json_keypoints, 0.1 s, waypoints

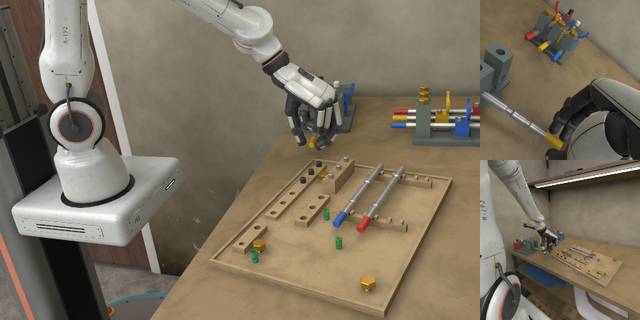R 511 243 46, -11 0 -99, 99 7 -11, 22, tips 21 45 176, 34 88 178, 8 88 178, -14 57 93, -31 56 84. Base. Camera 798 -847 541, -36 83 -42, 93 34 -13
{"arm": {"points": [523.5, 243.1, 165.5, 490.1, 241.8, 48.4, 531.3, 244.6, 44.0], "thumb": [21.1, 45.3, 176.1], "index": [34.0, 88.3, 177.7], "middle": [8.5, 88.0, 177.7], "ring": [-14.1, 57.0, 93.4], "little": [-30.8, 56.0, 84.2]}, "base": [0.0, 0.0, 0.000]}

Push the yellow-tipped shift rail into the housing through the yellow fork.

{"arm": {"points": [522.8, 210.9, 164.9, 489.9, 209.7, 47.6, 531.3, 213.6, 43.4], "thumb": [20.2, 45.3, 176.2], "middle": [8.3, 87.6, 177.8], "ring": [-14.1, 57.0, 93.2], "little": [-30.5, 56.0, 84.3]}, "base": [-0.2, -0.2, 0.000]}
